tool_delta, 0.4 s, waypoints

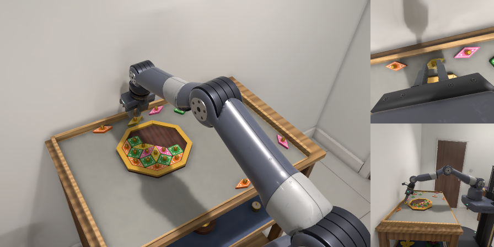R -149 779 904, -20 94 27, 80 0 60, 24. Base. Camera 831, 3 67 74, 100 -4 0

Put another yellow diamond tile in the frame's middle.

R495500519500500501500 B500500500
